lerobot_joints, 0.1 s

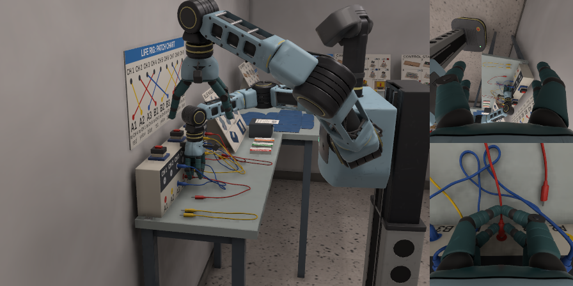R joints 90 42 -98 85 91 -82 -42, 532 -213 52, -1 0 -100, 9 100 0, 0, tips 18 -6 128, 19 5 128, -19 11 130, -19 -11 130. L joints 151 49 -123 81 -45 106 36, 437 274 404, 2 -20 -98, 100 8 0, 112, tips 19 66 131, 19 -66 131, -19 -66 131, -19 66 131. Torso joints 692. Base. Camera 289 1290 638, 11 -95 -29, -99 -11 -1
{"right_j1.pos": 89.6, "right_j2.pos": 41.9, "right_j3.pos": -97.8, "right_j4.pos": 84.6, "right_j5.pos": 91.0, "right_j6.pos": -82.2, "right_j7.pos": -41.9, "right_grip.pos": 0, "right_thumb_x.pos": 18.4, "right_thumb_y.pos": -5.6, "right_thumb_z.pos": 128.0, "right_index_x.pos": 18.6, "right_index_y.pos": 5.2, "right_index_z.pos": 127.9, "right_middle_x.pos": -18.6, "right_middle_y.pos": 10.9, "right_middle_z.pos": 129.7, "right_ring_x.pos": -18.6, "right_ring_y.pos": -10.8, "right_ring_z.pos": 129.8, "left_j1.pos": 151.5, "left_j2.pos": 48.6, "left_j3.pos": -122.6, "left_j4.pos": 80.8, "left_j5.pos": -44.9, "left_j6.pos": 106.0, "left_j7.pos": 35.6, "left_grip.pos": 100, "left_thumb_x.pos": 18.6, "left_thumb_y.pos": 66.1, "left_thumb_z.pos": 131.0, "left_index_x.pos": 18.6, "left_index_y.pos": -66.1, "left_index_z.pos": 131.0, "left_middle_x.pos": -18.6, "left_middle_y.pos": -66.1, "left_middle_z.pos": 131.0, "left_ring_x.pos": -18.6, "left_ring_y.pos": 66.2, "left_ring_z.pos": 131.0, "t1.pos": 692.3, "forward.pos": 0.0, "left.pos": 0.0, "turn_left.pos": 0.0}

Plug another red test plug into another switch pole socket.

{"right_j1.pos": 89.3, "right_j2.pos": 40.3, "right_j3.pos": -97.6, "right_j4.pos": 81.5, "right_j5.pos": 91.0, "right_j6.pos": -82.1, "right_j7.pos": -43.4, "right_grip.pos": 0, "right_thumb_x.pos": 18.4, "right_thumb_y.pos": 7.8, "right_thumb_z.pos": 120.4, "right_index_x.pos": 18.6, "right_index_y.pos": -16.0, "right_index_z.pos": 114.6, "right_middle_x.pos": -18.6, "right_middle_y.pos": -16.2, "right_middle_z.pos": 113.7, "right_ring_x.pos": -18.6, "right_ring_y.pos": 16.7, "right_ring_z.pos": 113.8, "left_j1.pos": 151.0, "left_j2.pos": 48.2, "left_j3.pos": -122.7, "left_j4.pos": 80.2, "left_j5.pos": -44.9, "left_j6.pos": 105.9, "left_j7.pos": 35.3, "left_grip.pos": 100, "left_thumb_x.pos": 18.6, "left_thumb_y.pos": 66.1, "left_thumb_z.pos": 131.0, "left_index_x.pos": 18.6, "left_index_y.pos": -66.1, "left_index_z.pos": 131.1, "left_middle_x.pos": -18.6, "left_middle_y.pos": -66.1, "left_middle_z.pos": 131.0, "left_ring_x.pos": -18.6, "left_ring_y.pos": 66.2, "left_ring_z.pos": 131.0, "t1.pos": 692.3, "forward.pos": 0.1, "left.pos": 0.0, "turn_left.pos": 0.0}
